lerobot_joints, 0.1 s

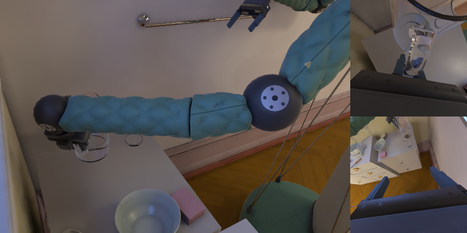R joints 22 46 -54 137 -137 55 17, 504 -17 376, 30 69 -66, 83 -52 -18, 110. L joints 25 39 -11 54 -113 80 -90, 788 638 106, 15 -42 -90, -95 -32 0, 21. Torso joints 944. Camera 285 1101 684, 31 -76 -57, -90 -43 8
{"right_j1.pos": 22.1, "right_j2.pos": 46.4, "right_j3.pos": -53.8, "right_j4.pos": 136.9, "right_j5.pos": -136.7, "right_j6.pos": 55.3, "right_j7.pos": 16.9, "right_grip.pos": 100, "left_j1.pos": 25.3, "left_j2.pos": 39.0, "left_j3.pos": -10.9, "left_j4.pos": 54.3, "left_j5.pos": -112.8, "left_j6.pos": 79.6, "left_j7.pos": -90.4, "left_grip.pos": 19, "t1.pos": 944.4}

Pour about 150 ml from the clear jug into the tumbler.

{"right_j1.pos": 22.0, "right_j2.pos": 46.5, "right_j3.pos": -53.7, "right_j4.pos": 137.0, "right_j5.pos": -136.7, "right_j6.pos": 55.2, "right_j7.pos": 16.9, "right_grip.pos": 100, "left_j1.pos": 25.0, "left_j2.pos": 39.9, "left_j3.pos": -12.6, "left_j4.pos": 58.1, "left_j5.pos": -115.5, "left_j6.pos": 79.8, "left_j7.pos": -86.2, "left_grip.pos": 0, "t1.pos": 944.5}
